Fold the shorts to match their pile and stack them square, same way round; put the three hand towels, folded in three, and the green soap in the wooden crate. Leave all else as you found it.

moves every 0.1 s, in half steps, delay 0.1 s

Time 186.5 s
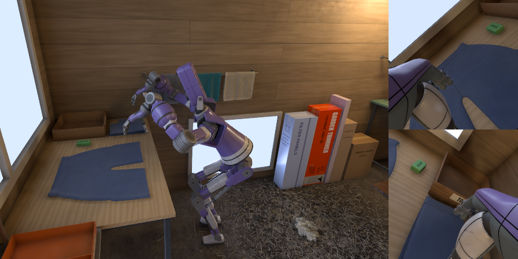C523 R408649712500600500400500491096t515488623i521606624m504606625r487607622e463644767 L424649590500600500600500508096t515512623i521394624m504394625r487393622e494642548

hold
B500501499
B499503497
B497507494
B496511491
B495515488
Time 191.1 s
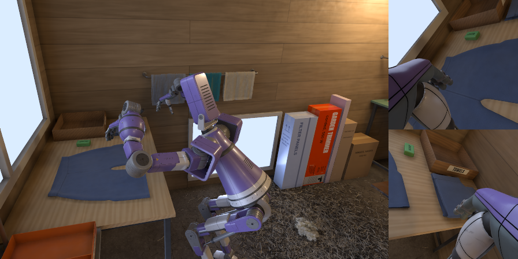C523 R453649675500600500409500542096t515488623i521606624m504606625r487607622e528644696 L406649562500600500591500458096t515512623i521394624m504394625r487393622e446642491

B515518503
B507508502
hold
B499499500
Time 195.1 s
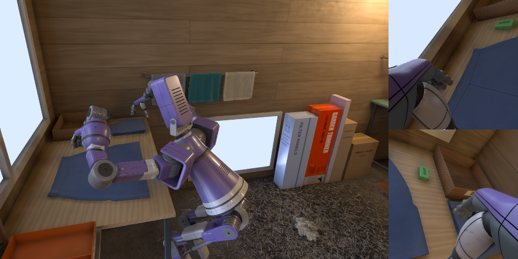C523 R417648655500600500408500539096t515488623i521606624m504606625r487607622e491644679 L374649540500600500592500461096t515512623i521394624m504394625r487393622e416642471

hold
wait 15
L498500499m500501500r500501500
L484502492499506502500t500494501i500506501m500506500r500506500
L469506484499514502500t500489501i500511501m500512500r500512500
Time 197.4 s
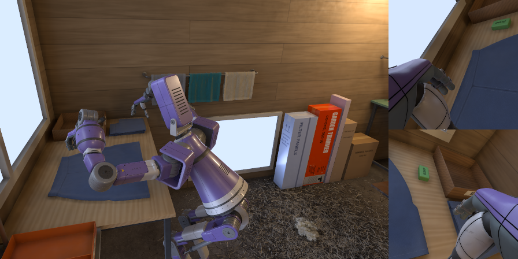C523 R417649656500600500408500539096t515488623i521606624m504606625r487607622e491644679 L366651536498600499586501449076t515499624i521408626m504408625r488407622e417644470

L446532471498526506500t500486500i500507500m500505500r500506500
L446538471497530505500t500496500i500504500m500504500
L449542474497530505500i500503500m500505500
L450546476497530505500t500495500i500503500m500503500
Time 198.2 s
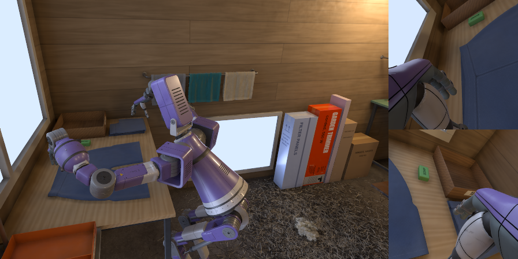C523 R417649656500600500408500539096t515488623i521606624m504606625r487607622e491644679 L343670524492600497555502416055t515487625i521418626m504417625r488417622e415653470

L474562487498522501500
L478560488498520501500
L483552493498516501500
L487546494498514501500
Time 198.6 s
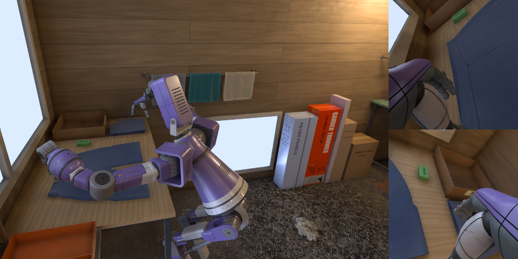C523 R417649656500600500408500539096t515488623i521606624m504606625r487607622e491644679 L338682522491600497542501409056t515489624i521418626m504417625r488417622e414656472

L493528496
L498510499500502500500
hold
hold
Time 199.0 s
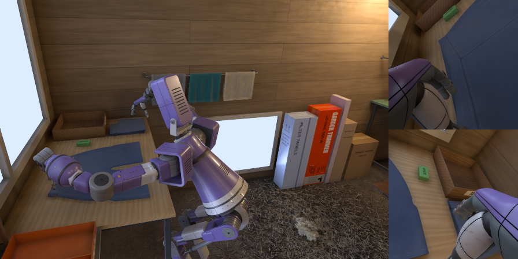C523 R417649656500600500408500539096t515488623i521606624m504606625r487607622e491644679 L336688521490599497536501407056t515489624i521418626m504417625r488417622e413658474

hold
R499502498
R498506491496498499500
R497510481492496498500
R494516469487494494500
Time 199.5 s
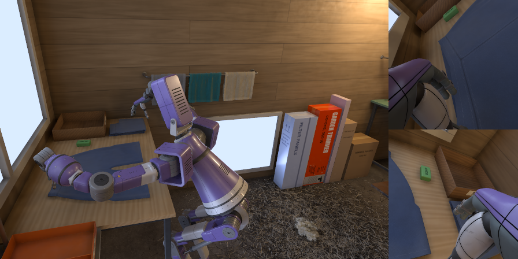C523 R416649654501600498408501538096t515488623i521606624m504606625r487607622e491645679 L336688521490599497536501407056t515489624i521418626m504417625r488417622e413658474

R492522459483492493500e490500497
R493524448479492492500e494500498
R496526439474490489500e488502497
R497532427469488485500e479506492
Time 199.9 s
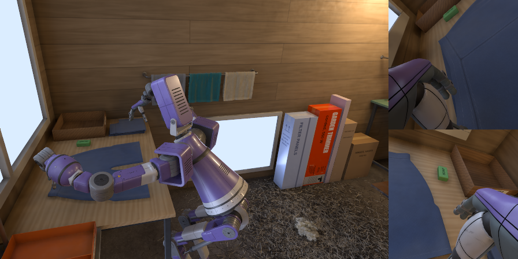C523 R415654644507599485406511532096t515488623i521606624m504606625r487607622e489645678 L336688521490599497536501407056t515489624i521418626m504417625r488417622e413658474

R499532417465488483500e477508492
R505530410460490479500e479508492
R512528402455492476500e479510492
R517522399454494471500e474512489
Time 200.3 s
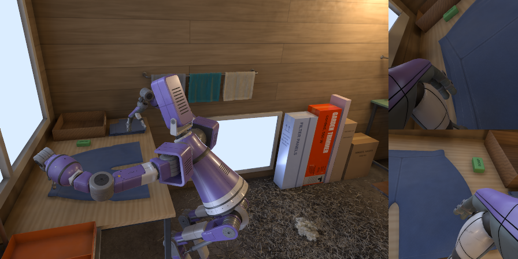C523 R417661621525586456408535516096t515488623i521606624m504606625r487607622e483647676 L336689521490599497536501407056t515489624i521418626m504417625r488417622e413658474

R522516392450494464500e472516488
R527506391447496459500e474518489
R531496390444500452500e471520486
R530486394445502444500e469518484
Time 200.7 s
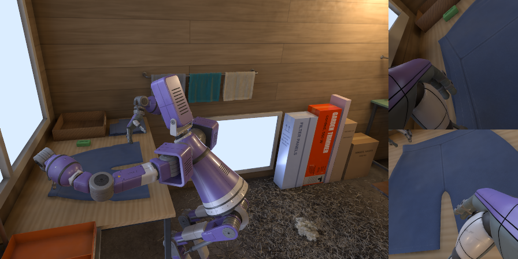C523 R424661596548552429423563494096t515488623i521606624m504606625r487607622e476651673 L336688521490599497536501407056t515489624i521418626m504417625r488417622e413658474

R529476398445504436500e468516481
R523466405446508430500e470520482
R515458413448510422500e468524479
R501454426452510415500e469524477
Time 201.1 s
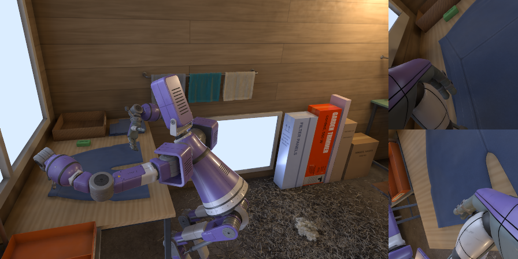C523 R429654577557500418456585470096t515488623i521606624m504606625r487607622e471653670 L336688521490599497536501407056t515489624i521418626m504417625r488417622e413658474

R487452432454510407500e467524475
R472458441460510402500e471528476
R456468449465508398500e472528474
R442482452469508390500e472528472
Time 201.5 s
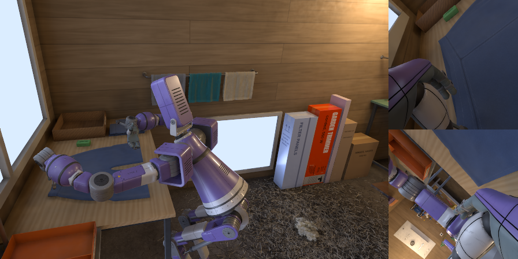C523 R424641562528441424516580443096t515488623i521606624m504606625r487607622e464659664 L336688521490599497536501407056t515489624i521418626m504417625r488417622e413658474

R431500455473506389500e474530472
R424520457476502386500e475530471
R423540457479500383500e477528469
R436542446488498383500e475510469
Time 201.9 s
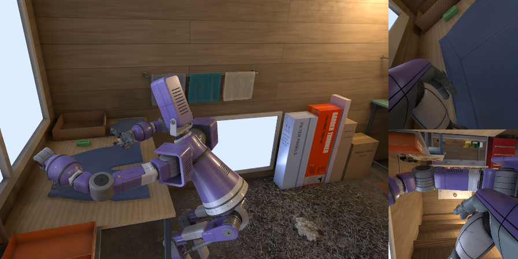C523 R404644551457434439568521430096t515488623i521606624m504606625r487607622e456666656 L336688521490599497536501407056t515489624i521418626m504417625r488417622e413658474

R474514425503492395500e474474472
R521486404518488410500e474434474
R546486407529490423500
R529512429533500430500
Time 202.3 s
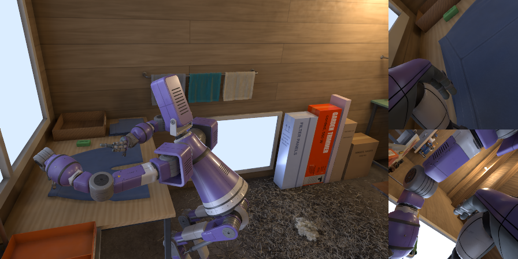C523 R402647535430477432572480434096t515488623i521606624m504606625r487607622e452660651 L336688521490599497536501407056t515489624i521418626m504417625r488417622e413658474

R500534454532510436500 L500500500
R490548466531514438500
R496554474531514438500e483494471
R513554483530512442500e483502469
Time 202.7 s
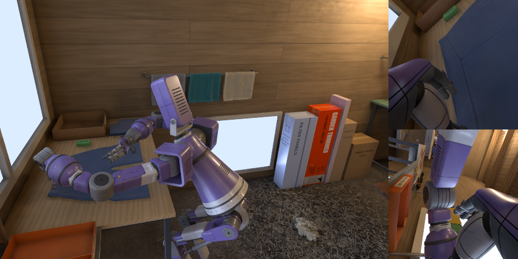C523 R403657525427530438552465422096t515488623i521606624m504606625r487607622e448651644 L336688521490599497536501407056t515489624i521418626m504417625r488417622e413658474

R528552489531508444500e486498474
R539550492531506446500e487494472
R547546496532504450500e488494474
R551540503531502454500e488500474
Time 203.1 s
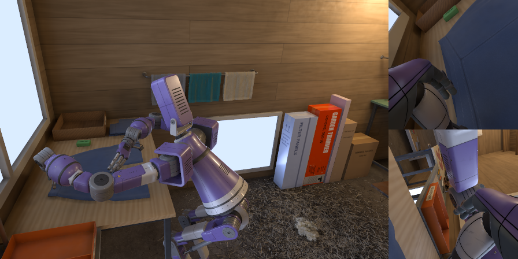C523 R410670523446570454532467411096t515488623i521606624m504606625r487607622e445651638 L336688521490599497536501407056t515489624i521418626m504417625r488417622e413658474

R556532509530500458500e490502477
R559528512531498461500e490498475
R559522513528496464500e492492475
R556516515527496468500e493496480
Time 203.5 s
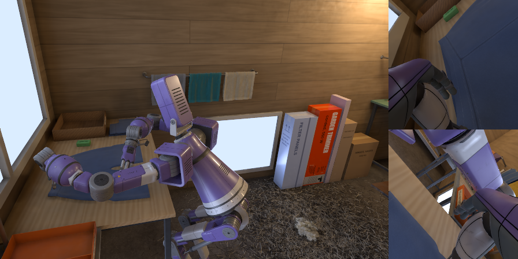C523 R424678526471592474524480405096t515488623i521606624m504606625r487607622e443651633 L336688521490599497536501407056t515489624i521418626m504417625r488417622e413658474

R551510518524494473500e493502480
R545508516521494477500e494498482
R539504517520496480500e495498486
R531502515516496486500e496496484
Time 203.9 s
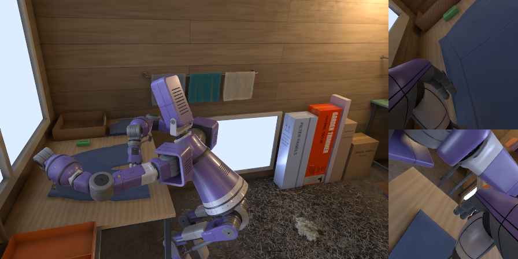C523 R435681530491599490525492403096t515488623i521606624m504606625r487607622e441650629 L336688521490599497536501407056t515489624i521418626m504417625r488417622e413658474

R526502513514496487500e497500489
R520500510511496490500e498500493
R513500506506498493500e498502493
R505498503
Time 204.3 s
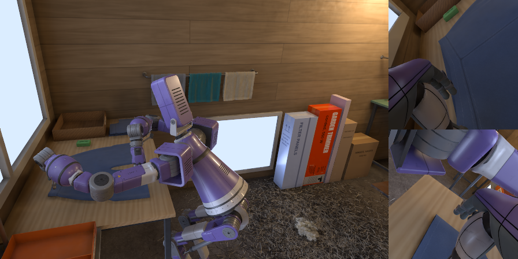C523 R441681533499600499527499404096t515488623i521606624m504606625r487607622e441650627 L336688521490599497536501407056t515489624i521418626m504417625r488417622e413658474

hold
R500500500502500501500
hold
hold
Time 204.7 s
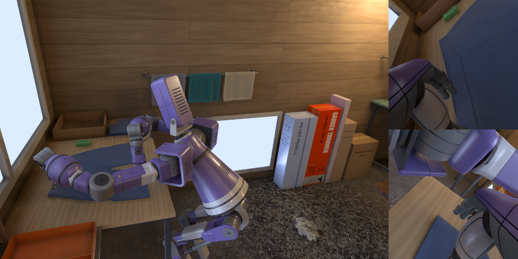C523 R441681533500600500527500404096t515488623i521606624m504606625r487607622e441650627 L336688521490599497536501407056t515489624i521418626m504417625r488417622e413658474

R502506492t500504501i500496501m500496500r500496500e499496496 L500502500
R504512485t500510501i500490501m500490500r500490500e498492491 L500504500
R505518481t500511501i500488501m500488500r500488500e499484489 L500508500
R506520479t500512500i500488500m500488500r500488500e501472490 L499508502
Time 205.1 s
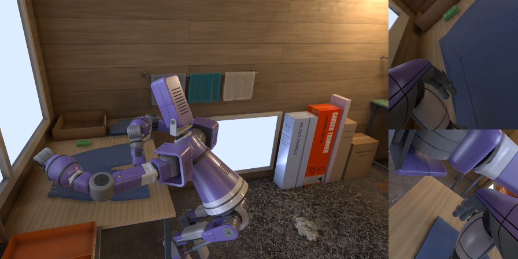C523 R442683531500600500527500404089t515495624i521598626m504600625r488600622e440649626 L336689521490599497536501407056t515489624i521418626m504417625r488417622e413659474

R506520477498498499500t500512500i500489500m500488500r500488500e501470488 L499510502
R506522477t500508500i500495500m500493500r500493500e500474484 L498512501
R508524477t500510500i500495500r500494500e500480485 L498514499
R505526481t500502500i500499500m500498500r500498500e498492485 L500514500
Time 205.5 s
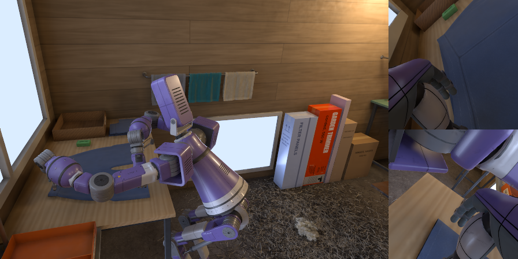C523 R444687526500600500528500404064t515508624i521587626m504587625r488587622e440643622 L335691521490599497536501407056t515489624i521418626m504417625r488417622e413659474

R504526485t500503500i500498500r500496500 L500512500
R503524488t501514499i500492500m500494500 L499514502
R503524495t500501500i500498500m500498500r500498500 L499514502
R503522497t500504500i500497500m500497500 L500516500
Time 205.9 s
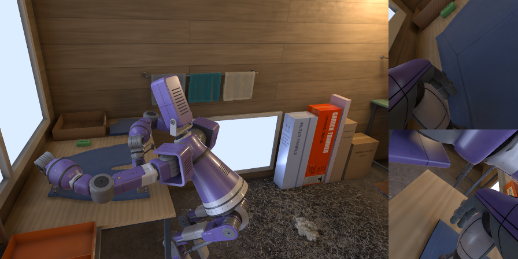C523 R444693523500600500528500404050t516517624i521581626m504583625r488583622e440643619 L335694522490599497536501407056t515489624i521418626m504417625r488417622e413661473

R501522498t499493500i500502500m500499500 L500516500
R500520500e498520501 L500516500
R500518500e498522501 L500514500
R500514500 L500514500
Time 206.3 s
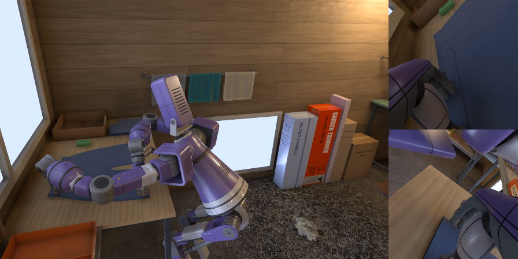C523 R445698523500600500528500404055t515512624i521582626m504582625r488583622e439647619 L335698522490599497536501407056t515489624i521418626m504417625r488417622e413662473

R501512498 L500512500
R500510500 L500510500
R498506499 Li500499500
Rm500501500
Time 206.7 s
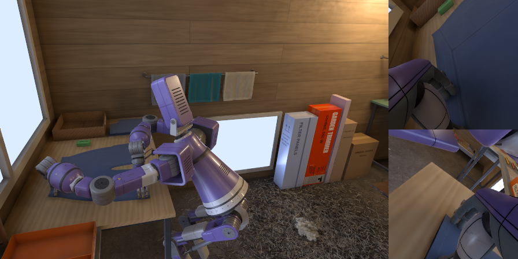C523 R445700523500600500528500404056t515511624i521582626m504582625r488583622e439649619 L335700522490599497536501407056t515489624i521418626m504418625r488417622e413663473

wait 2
R499502504t500506500i500495500m500495500r500495500 L499506502t500495500i500505500m500505500r500505500
R498502506 L499506504
R498502508i500495500m500495500r500495500 L498506506i500505500m500505500r500505500
R498502506t500504500i500495500m500495500r500495500 L497506505t500496500i500505500m500505500r500505500
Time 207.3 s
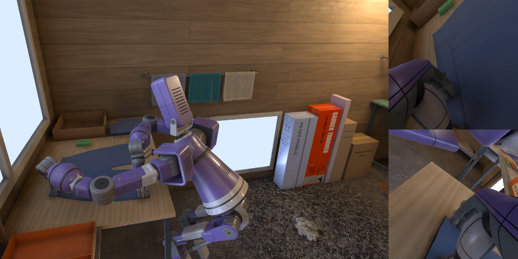C523 R445700523500600500528500404050t515514624i521579626m504579625r488579622e439649619 L335700522489599498536502407050t515486625i521421626m504421625r488421622e413663473

R498504506t500504500i500494500m500495500r500495500 L497506503t500496500i501505500m500505500r500505500
R497504505t500504500i500494500m500495500r500495500 L499506504t500496500i501505500m500505500r500505500
R496502507t500504500i500494500m500495500r500495500 L498506506t500495500i500505500m500505500r500505500
R498502508t500504500i500494500m500495500r500495500 L497506505t500495500i500506500m500505500r500505500
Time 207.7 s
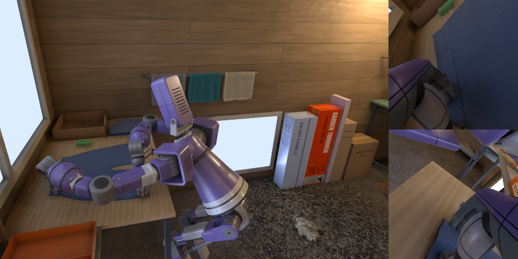C523 R444700524500600500528500404040t515518624i521573626m504573625r488573622e439649620 L335700523490599498536502407042t515483625i521425626m504426625r488427622e413663474

R498504508t500504500i500494500m500495500r500495500 L497506503t500495500i500505500m500505500r500505500
R498504506t500504500i500494499m500495500r500495500 L497506503t499495500i500505500m500505500r500505500
R498502506t500503500i500493499m500495500r500495500 L497506503t499494500i500506500m500506500r500505500
R498502506t500503500i500494500m500495500r500495500 L497506503t500494500i500506500m500506500r500505500
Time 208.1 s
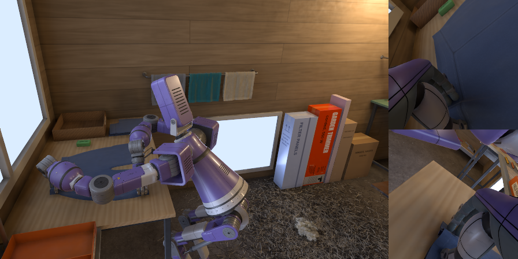C523 R444700526500600500528500404028t515523624i521566626m504567625r488567622e439649622 L334700525490599498536502407032t515479625i521431626m504432626r488433622e412663475

R497504505t501504500m500495500r500495500 L497506503t500493500i500506500m500506500r500505500
R496504507i500496500m500495500r500495500 L497506503t500493499i500506499m500506499r500505500
R498502508t500503501i500494500m500495500r500495500 L497506503t500493499i500506499m500506499r500505500
R498502508t500503501m500495500r500495500 L497506503t499494500i500506500m500506500r500505500
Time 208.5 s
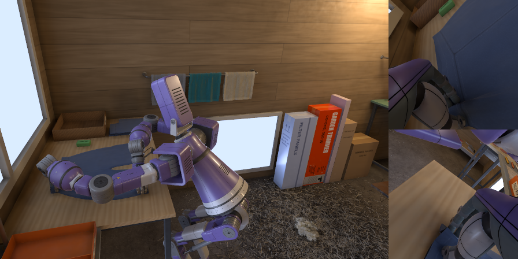C523 R443700527500600500528500404018t515528624i521560626m504561625r488561622e440650623 L334699526490599498536502407019t516472625i521437626m504438626r488439622e411663476

R498504506t500504500i500495500m500495500r500495500 L497504503t499495500m500505500r500505500
R498504506t500505500i500494500m500495500r500494500 L497506503t499495500i500505500m500506500r500505500
R496504507t501505500i500494499m500495500r500494500 L497506503t500493499i500506499m500507499r500505500
R496504507t501505500i500493498m500495500r500494500 L497506503t500493499i500506499m500507499r500506500
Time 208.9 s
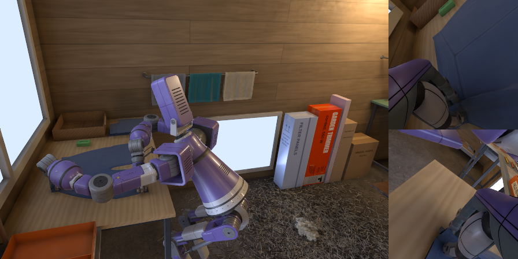C523 R443700528500600500528500404007t514532624i521554626m504555625r488555622e440650624 L334699527490599498536501407009t515467625i521443626m504444626r488445622e411663477

Rt501505500m500494500r500494499 Lt500493499i500506500m500507499r500506500
R499504502t501502500i500498500m500494500 Lt500497499m500507499
Rt501509497i499495498m500497498 Li500507499m500503499
Rt503523492i498487495m500494496r500499500 Lt500488497i500507498m500505498
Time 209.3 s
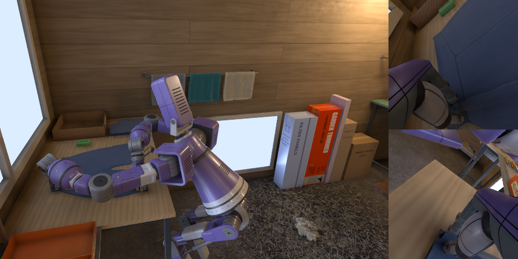C523 R443700529500600499528499404002t514533625i521549625m504551627r487548621e440650625 L333699528490599497536501407005t515467626i521447626m504448627r488452622e411663477

Rt505534485i498480490m501491494 Lt502474491i499513494m501508495
Rt506537483i499478489m501489494 Lt504463484i498519491m501511494
Rt506536483 Lt504460482i498521490m501512493
Li498521490
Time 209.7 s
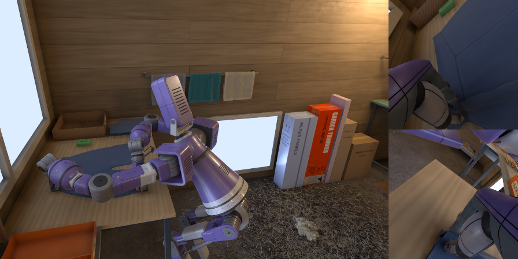C523 R443700529500600500528500404000t514535625i520549625m504551626r487547622e440650625 L333699528490599497536501407002t516466625i521449626m504449627r488453622e411663477

Lt504462482
Lm504512494
L498506499t504462481
R499494502 L498502499
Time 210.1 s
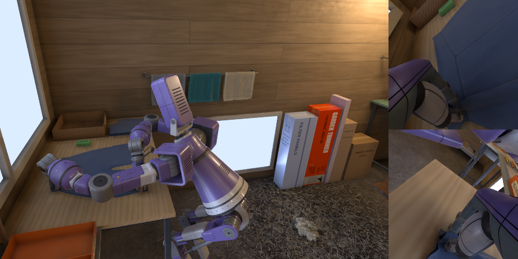C523 R443700529500600500528500404000t514536624i521549625m503550625r487547622e440650625 L333699528490599497536501407001t516465625i521448626m502449626r488453622e411663477

R499484502 L499496502m499513493
R499472502e503482505 L499490502
R499466504e503478503 L499486502
R498464506e504480507 L499482502i498522489
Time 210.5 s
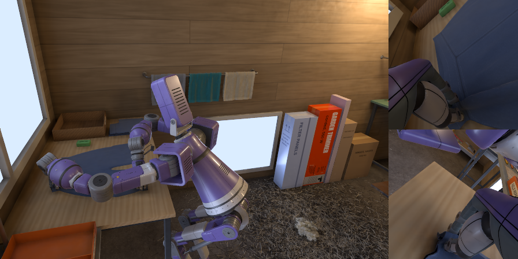C523 R443696529500600500528500404000t514536624i521550625m503550625r487547622e441647625 L333698528490599497536501407001t516465625i521448626m502450626r488453622e410662478

R498462508e506472508 L497480503
R497458510e508464508 L497478503
R497454512 L499478504e497484503
R496456514 L499480504
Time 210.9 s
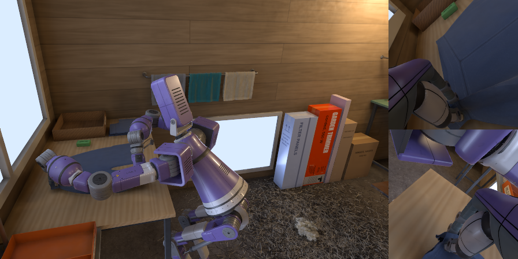C523 R442688531500600500528500404000t514536624i521550625m503550625r487547622e442642627 L333694529490599497536501407001t516465625i521448626m501450626r488453622e410661479

R496454515 L499480504
R495452519 L498482506
R491450525 L498482508
R490450530 L498484508499500502500
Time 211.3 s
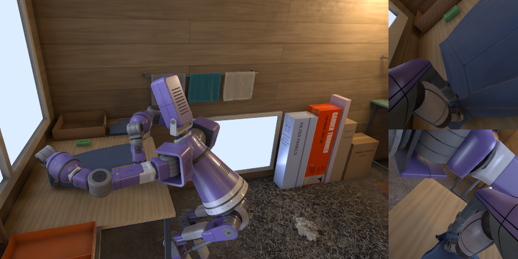C523 R441678534500600500528500404000t514536624i521550625m503550625r487547622e443638629 L333690530490599497536501407001t516464625i521448626m501450626r488453622e409658480

R491452533 L498484508
R491454535e516480525 L498484508
R490456539 L497486510
R489462541 L497486510499500502500
